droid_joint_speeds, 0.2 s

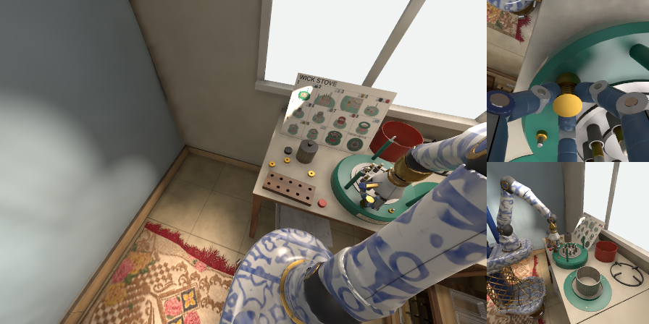R joints 30 21 4 118 -3 42 -17, 400 -177 899, -1 0 -100, 99 -11 -1, 16, tips 0 -17 146, 13 8 147, -14 7 147. Torso joints 499. Base. Camera -5 173 1520, 55 18 -81, 32 -95 0

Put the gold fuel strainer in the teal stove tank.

[0.00, 0.01, 0.00, -0.02, 0.00, 0.01, 0.00, 0.87, 0.000, -0.021, 0.006, 0.015, 0.006, 0.005, -0.019, 0.011, 0.006, 0.000, 0.000, 0.000, 0.00]
